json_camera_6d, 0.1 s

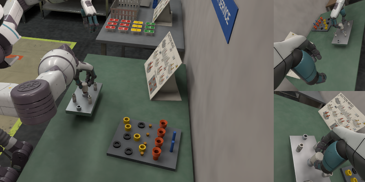R -282 -38 1431, -6 81 59, 73 -37 58, 24, tips 21 35 153, 34 80 154, 8 79 154. L -297 -396 1657, -6 80 59, -62 -49 61, 50, tips 21 -23 153, 30 -93 155, 6 -94 154. Base. Camera 981, 6 -80 -59
{"right": {"position": [-0.282, -0.038, 1.431], "rotation": [-0.684, -0.459, 0.567, 0.727, -0.370, 0.578], "gripper": 0.024, "thumb": [0.021, 0.035, 0.153], "index": [0.034, 0.080, 0.154], "middle": [0.008, 0.079, 0.154]}, "left": {"position": [-0.297, -0.396, 1.657], "rotation": [-0.783, 0.330, -0.526, -0.619, -0.495, 0.610], "gripper": 0.050, "thumb": [0.021, -0.023, 0.153], "index": [0.030, -0.093, 0.155], "middle": [0.006, -0.094, 0.154]}, "base": [0.000, 0.000, 0.000]}

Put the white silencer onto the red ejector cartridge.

{"right": {"position": [-0.283, -0.030, 1.437], "rotation": [-0.684, -0.459, 0.567, 0.728, -0.371, 0.577], "gripper": 0.009, "thumb": [0.024, 0.061, 0.144], "index": [0.031, 0.065, 0.150], "middle": [0.008, 0.067, 0.149]}, "left": {"position": [-0.297, -0.396, 1.657], "rotation": [-0.783, 0.330, -0.526, -0.619, -0.495, 0.610], "gripper": 0.049, "thumb": [0.021, -0.023, 0.153], "index": [0.030, -0.093, 0.155], "middle": [0.006, -0.094, 0.154]}, "base": [0.000, 0.000, 0.000]}
